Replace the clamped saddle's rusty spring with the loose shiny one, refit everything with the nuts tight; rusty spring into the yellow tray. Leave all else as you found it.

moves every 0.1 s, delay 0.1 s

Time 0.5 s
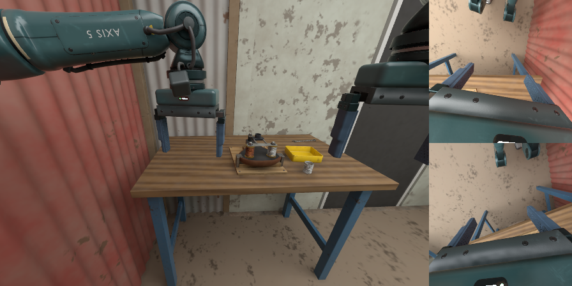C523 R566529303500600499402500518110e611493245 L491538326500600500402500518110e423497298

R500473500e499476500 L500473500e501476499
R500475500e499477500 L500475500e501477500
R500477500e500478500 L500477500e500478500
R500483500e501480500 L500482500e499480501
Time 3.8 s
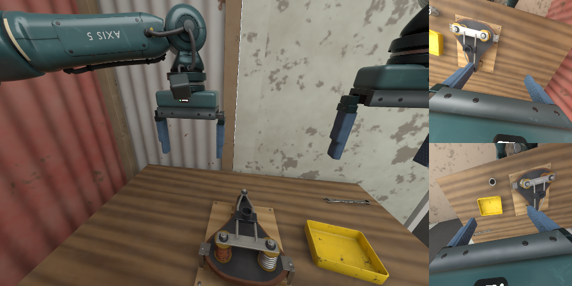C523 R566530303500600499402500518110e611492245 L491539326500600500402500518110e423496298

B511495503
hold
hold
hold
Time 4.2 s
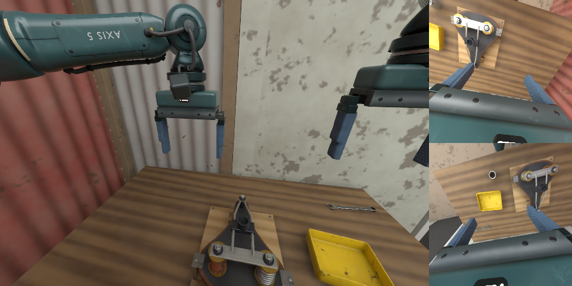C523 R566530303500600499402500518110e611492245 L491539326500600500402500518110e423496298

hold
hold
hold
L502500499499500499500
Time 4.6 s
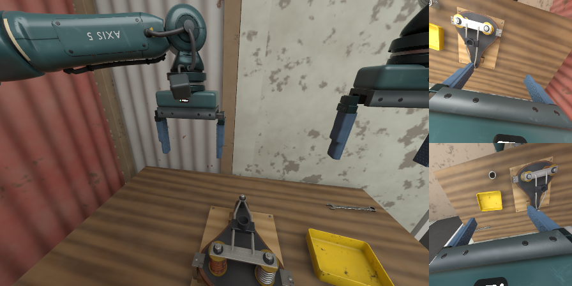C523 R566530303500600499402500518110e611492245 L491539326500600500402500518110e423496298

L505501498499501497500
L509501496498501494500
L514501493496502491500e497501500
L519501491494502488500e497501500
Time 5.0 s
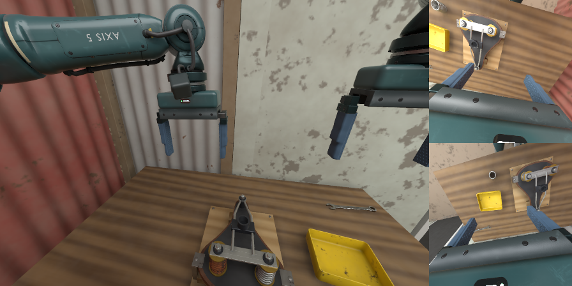C523 R566530303500600499402500518110e611492245 L494539325506600497402507519110e422497299

L522500489494502486500e496503500
L526498488493502484500e495505502
L530494486491501480500e494505502
L533489485490500478500e493506502
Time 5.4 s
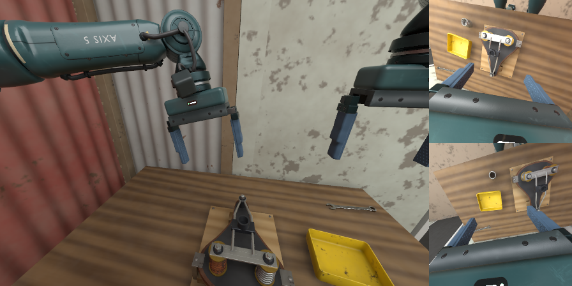C523 R566530303500600499402500518110e611492245 L506538320531594486408533519110e420498299

L534484485490499476500e492507502
L535478486489498474500e492508502
L535472489487496471500e490509502
L533466493486493470500e490510502
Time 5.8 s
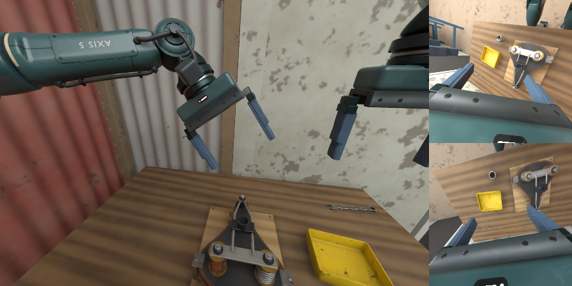C523 R566530303500600499402500518110e611492245 L520529314563573474426566508110e417501300

L530460498485490470500e490509501
L527456505484488470500e490510501
L521453514483485470500e490511502
L514452524482482471500e488512502
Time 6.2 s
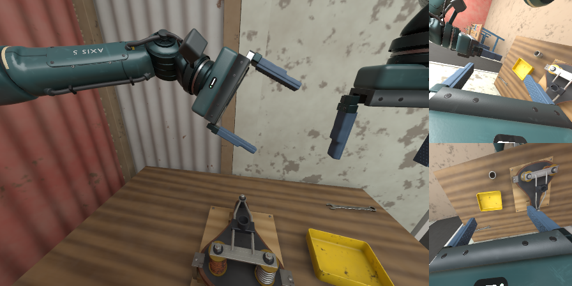C523 R566529303500600499402500518110e611492245 L530514315588540473456588485110e414504300

L506454533480479472500e488511501
L499459542479476474500e488512500
L491468551477473478500e488513500
L483479557475472481500e489513500
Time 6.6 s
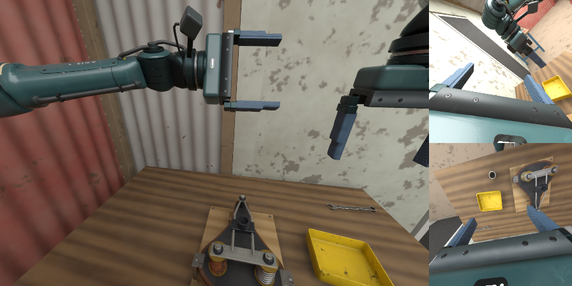C523 R566530303500600499402500518110e611492245 L532496329600499499501588452110e410508301

L476491560473471484500
L472505559470471488500
L470516554467472490500e492511501
L469528546466473493500e494511502
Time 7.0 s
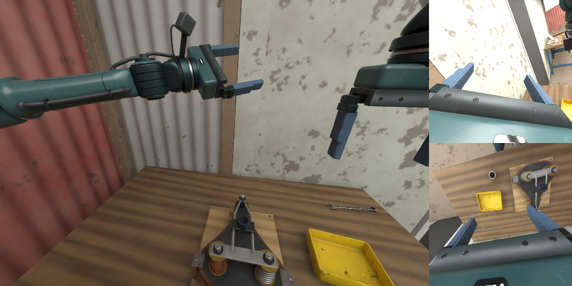C523 R566530303500600499402500518110e611492245 L520495356587488547546553429110e404514300

L469540538464475496500e496511503
L470547528463477498500e497509502
L470554518462478500500e497509502
L470559506462480502500e497509502
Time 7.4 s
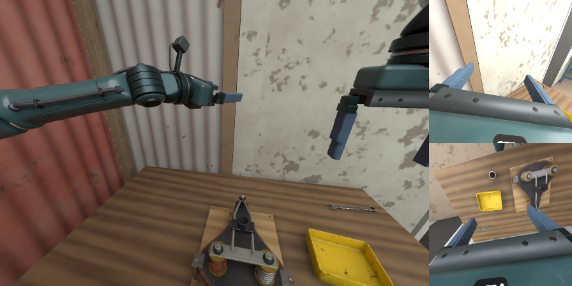C523 R566530303500600499402500518110e611492245 L509511368569513571569518430110e403517301

L470560495464482505500e497507501
L470560485465484507500e497507501
L471556476467486509500e498507501
L472551470468488511500e498507502
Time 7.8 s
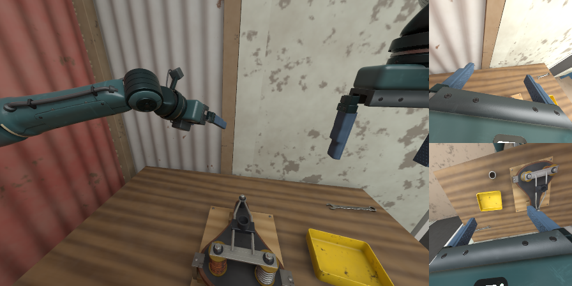C523 R566530303500600499402500518110e611492245 L495539363546559566586489450110e401522302

L473545465470490512500e499506502
L473539461472492512500e498506501
L473532460474494512500e498505500
L475525461476496512500e499505501
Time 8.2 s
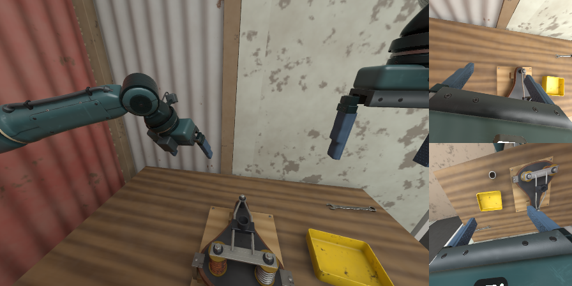C523 R566530303500600499402500518110e611492245 L484555347527587541593487466110e400525302

L476520462479497512500e500504501
L478515465481498512500e499503501
L479510469484499511500e500503501
L482507473486500509500
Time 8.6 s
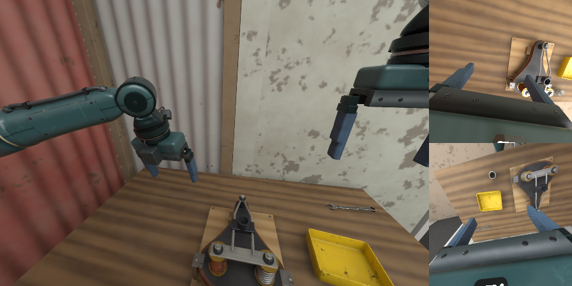C523 R566530303500600499402500518110e611492245 L474562332511598516596494472110e399526302

L485505478488500508500
L488503482491500506500
L491501487494500505500
L494500491496500503500
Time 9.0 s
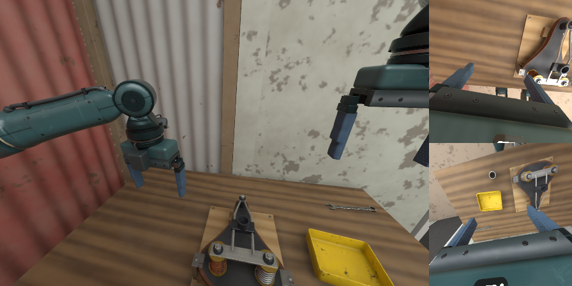C523 R566530303500600499402500518110e611492245 L469563324502600502596499472110e399527302

L497500496
L499501499499500501500
hold
hold
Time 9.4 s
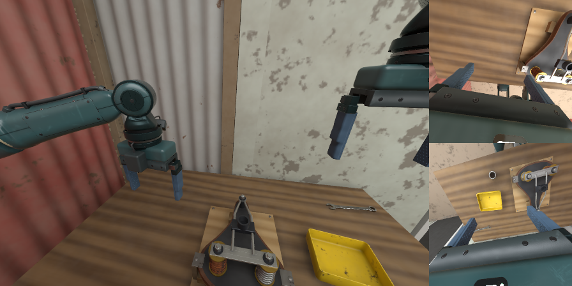C523 R566530303500600499402500518110e611492245 L468563323500600500596500472110e399527302

hold
R497504500500510500460 L500512500500510500460
R493509500500522500460 L500525500500520500460
R488514499500536500460e498499502 L500531500500525500460
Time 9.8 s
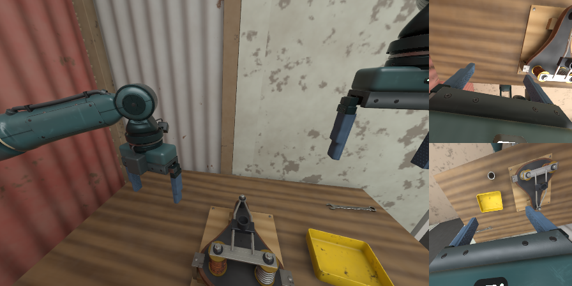C523 R565531303500600499405500532095e611491245 L468568323500600500591500459098e398529302

R485518499500546501460e500503506 L499528500500523500460
R484521499500552501460e501504508 L500517500500514500460
R484521499500553501460e498501507 L500506500500505500460
R483521499500554500462e497500507 L500500501500501499460
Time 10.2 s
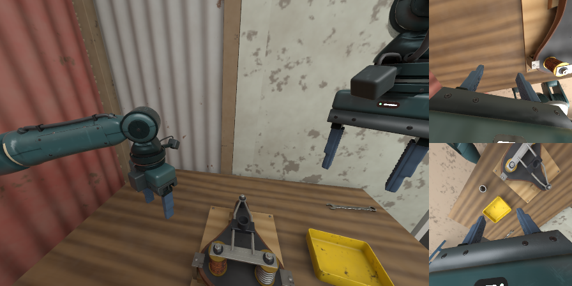C523 R559539302500600499448500586059e610492248 L468576323500600500580500440062e397533302

R484521499500554501500e497502509 L500500500
R483521499500554501500e495499508
R484521499500554501500e493497507
R484521498500554500500e491496507
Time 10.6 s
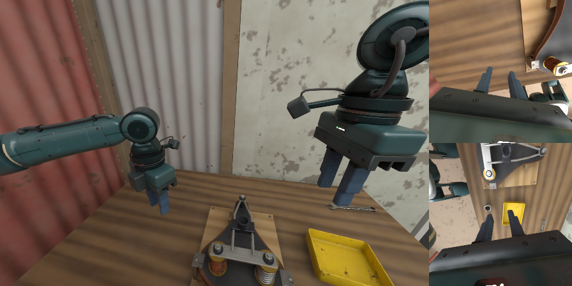C523 R552547302499600500513500599030e609492251 L468576323500600500580500440031e397533302

R484521499500554500500e492498509
R483521499500554501500e489495508
R483521499500554501500e489496509
R484521499500554501500e487495509
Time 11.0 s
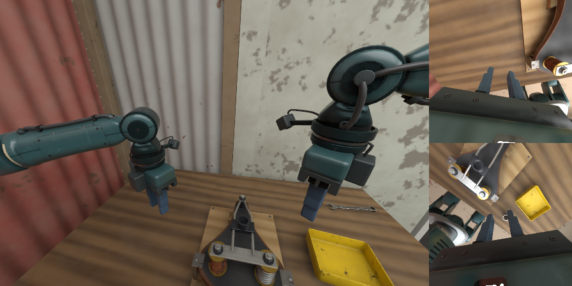C523 R545557301500600500584500554030e604490255 L468576323500600500580500440031e397533302

R484521499500554501500e487497510
R484521499500555500500e483494509
R484521499500554500500e483495511
R484521499500554501500e481494509
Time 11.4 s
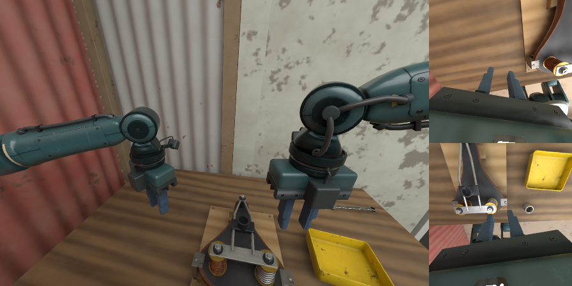C523 R538566301500600500598500480030e597488259 L468576323500600500580500440031e397533302

R484522498500554501500e481496510
R485522499500554501500e479495509
R486521499500550501500e481497510
R490516499500540501500e483496507
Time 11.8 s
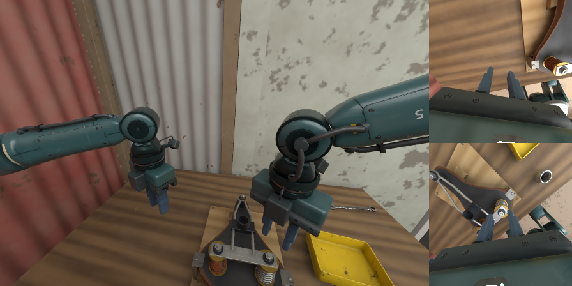C523 R533574300500600500564500423030e591486262 L468576323500600500580500440031e397533302

R494512499500529500500e486496504
R497506500500516500500e492497501 L500500500
hold
hold
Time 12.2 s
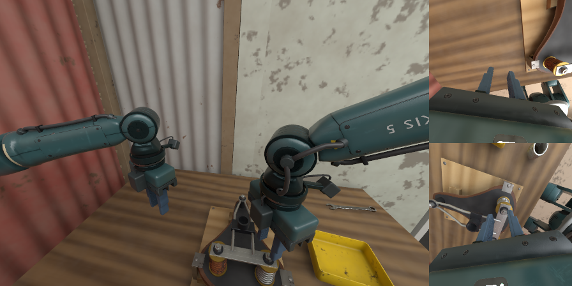C523 R530579300500600500534500406030e585485264 L468576323500600500580500440031e397533302

hold
R500501499500499500491
R500503498
R501505497
R501505497
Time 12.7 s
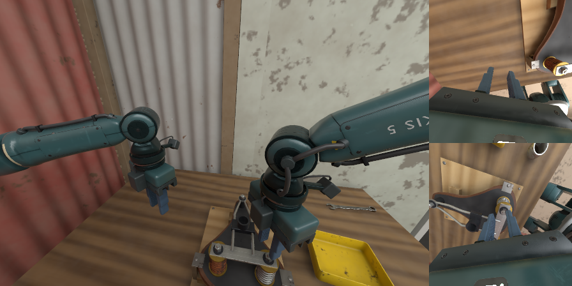C523 R530579299500600500534500406021e585485264 L468576323500600500580500440031e397533302

R501505497
R500505496
R500505497
R500505499
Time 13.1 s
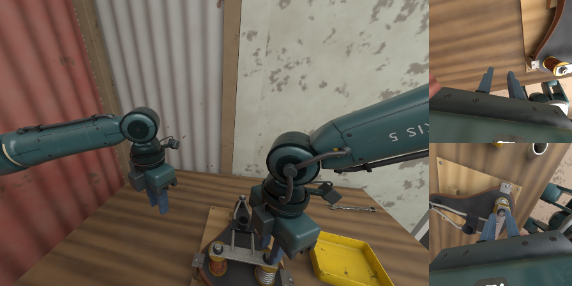C523 R531581298500600500534500406021e584485265 L468576323500600500580500440031e397533302

R500506500
R500506500
R500506500
R500506500
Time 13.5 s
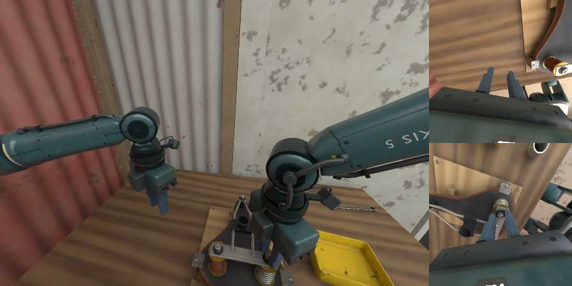C523 R531584298500600500534500406021e584485266 L468576323500600500580500440031e397533302

R500506500
R500506500
R500500500
hold
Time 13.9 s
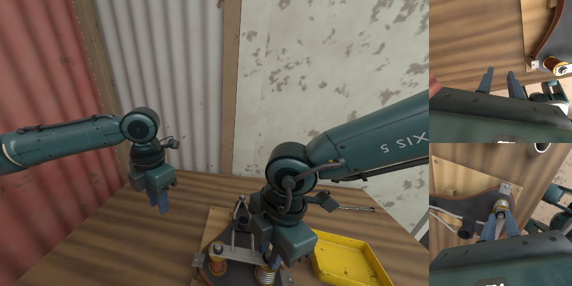C523 R531585298500600500534500406021e583486267 L468576323500600500580500440031e397533302

R500500500
hold
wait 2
R500499500
R500498500500500500479
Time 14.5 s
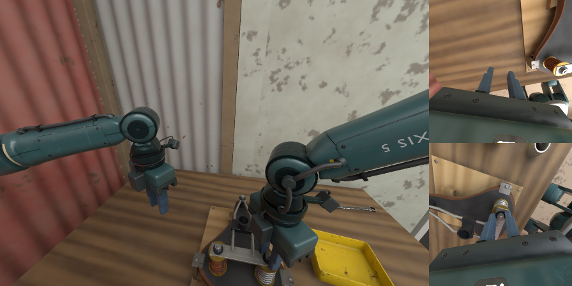C523 R531585298500600500534500406021e583486266 L468576323500600500580500440031e397533302

hold
hold
hold
R500500500500498500500
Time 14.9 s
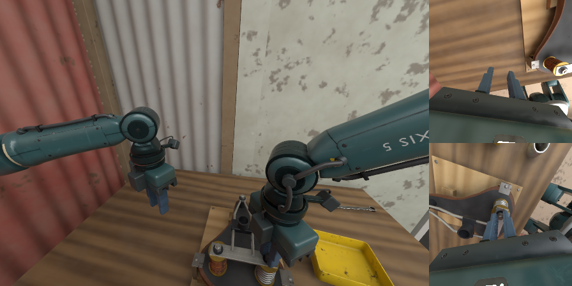C523 R531584298500600500534500406013e583485266 L468576323500600500580500440031e397533302

R500500500500487500500
R500500500500474500500
R500500500500467500500
R500500500500464500500
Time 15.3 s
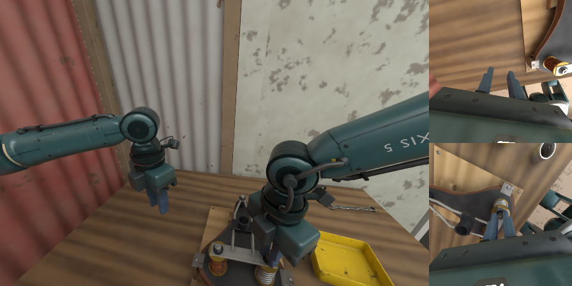C523 R531584298500600500556500417012e587488268 L468576323500600500580500440031e397533302

R500500500500457500500
R500500500501449499500
R501500500501444499500
R501500500500442499500
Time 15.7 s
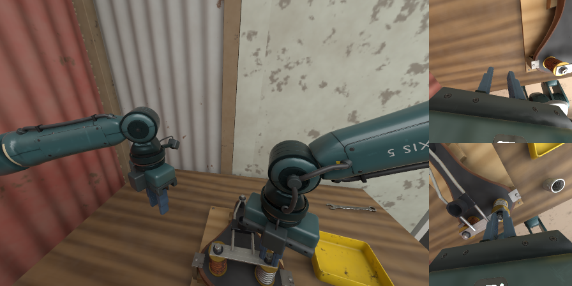C523 R531584297500600500591500458012e592493271 L468576323500600500580500440031e397533302

R501500500500442499500e512517509
R500500500500443499500
R500501500500443499500
R501501500500442499500
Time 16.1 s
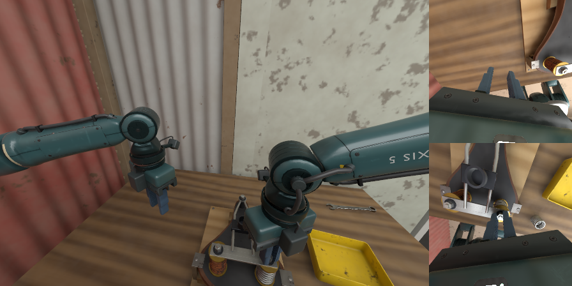C523 R531584298500600500592500538012e597501275 L468576323500600500580500440031e397533302

R501501500500442499500e507516506
R501501500500442499500
R501501500500442499500
R501501500500443499500e504513506
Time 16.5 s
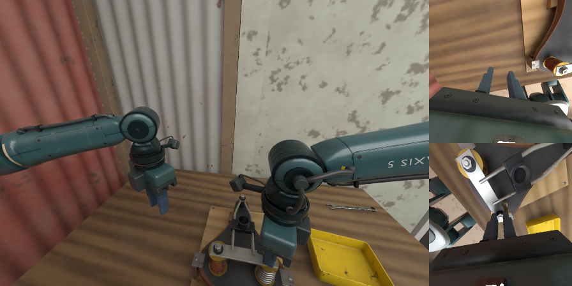C523 R531583298499600500534500594012e601508278 L468576323500600500580500440031e397533302

R501501500500443499500
R501501500500442499500
R501501500500442499500
R501501500500442498500e502511505
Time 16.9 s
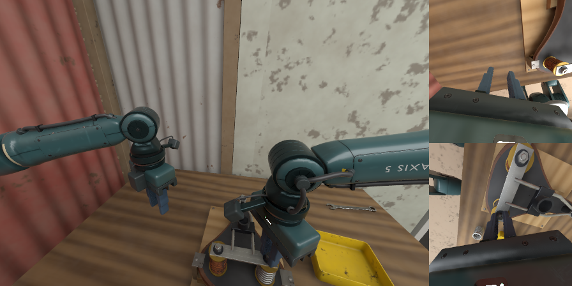C523 R531584298499600500445499583012e604516281 L468576323500600500580500440031e397533302

R501501500500443498500
R501501500500443499500
R501501500500442499500e501511504
R501501500500442499500
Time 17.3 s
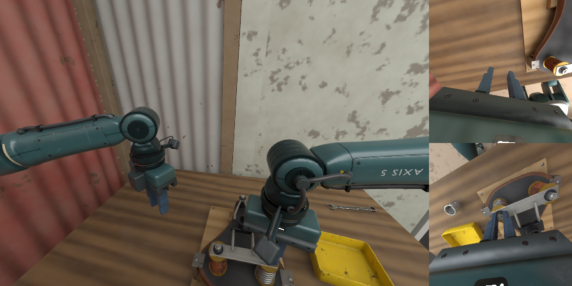C523 R531583298499600500401499517012e605521283 L468576323500600500580500440031e397533302

R501501499500442499500
R501501499500446499500e501509503
R501501499500465499500
hold
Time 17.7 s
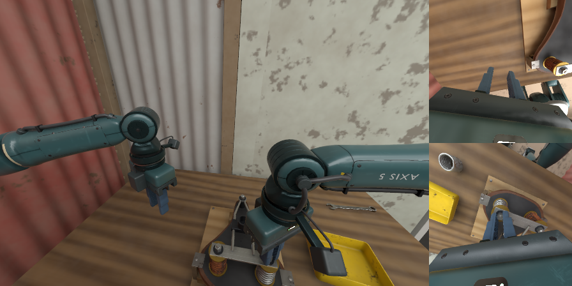C523 R531583298499600500414499449012e605524283 L468576323500600500580500440031e397533302

hold
hold
R500500500500500500500
hold
hold
hold
R500500500500500500500
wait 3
R500501500500502500513
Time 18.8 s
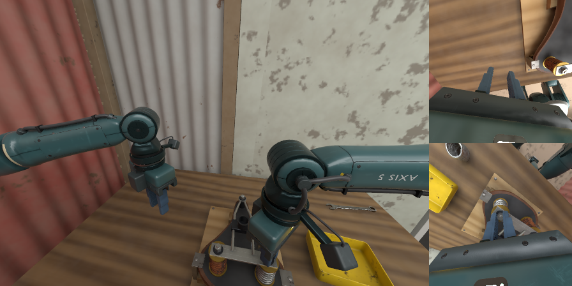C523 R530584298499600500422499438012e605525284 L468576323500600500580500440031e397533302

R500501500500508499500
R500501500500527499500
R500500500500547500500
R500500500500558501500e499488496
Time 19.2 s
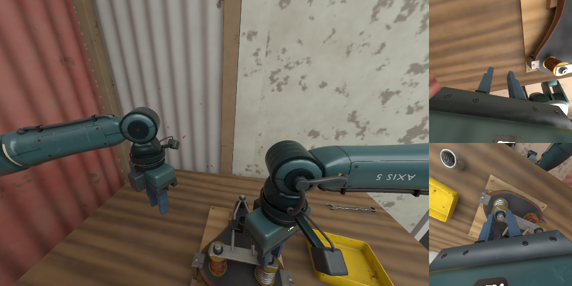C523 R531584298500600500405500469025e604523284 L468576323500600500580500440031e397533302

R500500500500560501500
R500500500500560501500
R500500500500560501500e498487495
R501500500500561501500
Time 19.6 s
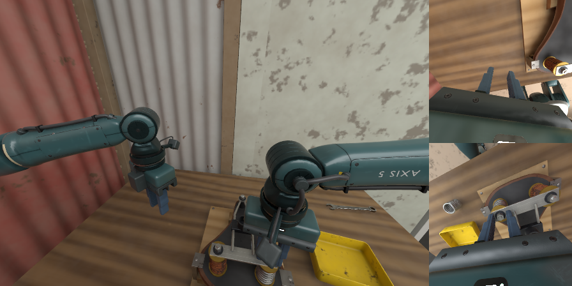C523 R531584298500600500409500543025e604519282 L468576323500600500580500440031e397533302

R500500500500561501500
R500500500500560501500e496486495
R500500500500560501500
R500499500500560500500e494483494
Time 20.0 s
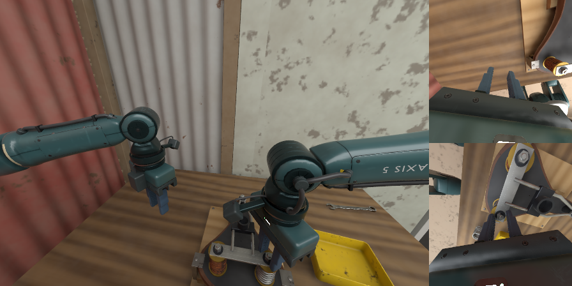C523 R531584298500600500484500599025e602512280 L468576323500600500580500440031e397533302

R500500500500560501500
R500499500500561501500e493483493
R500500499500560501500
R500500500500560501500
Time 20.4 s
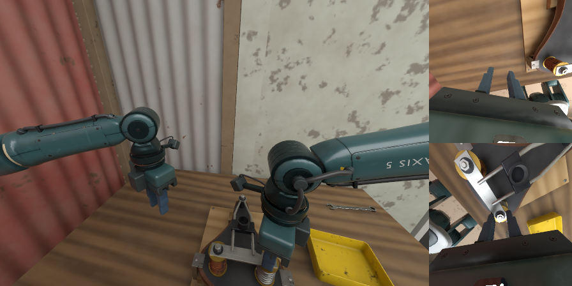C523 R531584298500600500565500576025e600505277 L468576323500600500580500440031e397533302

R500500500500561501500e490482492
R500499500500561501500
R500499500500560501500
R500500500499559501500e487482490
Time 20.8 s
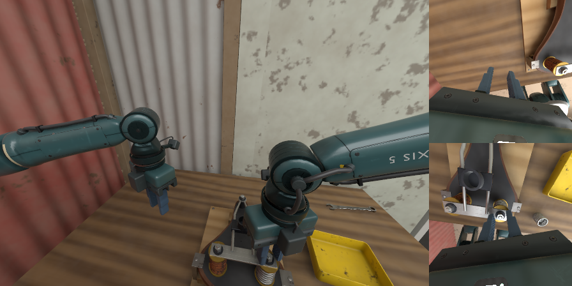C523 R531584298499600500599500511025e597500274 L468576323500600500580500440031e397533302

R500500500499560501500
R500500500500560500500
R500500500500560500500
R500500500500560501500
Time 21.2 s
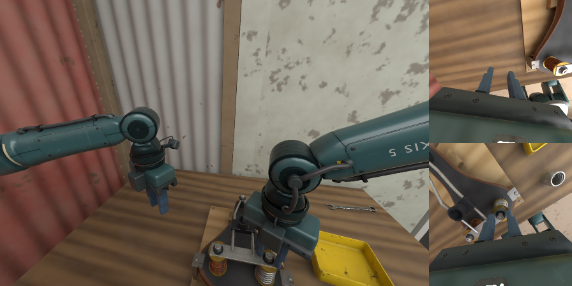C523 R531584298500600500566500424025e589490269 L468576323500600500580500440031e397533302

R500499500500557501475e479480486
R500499500500538500500
R500500500500514500500
R500501500500480500500
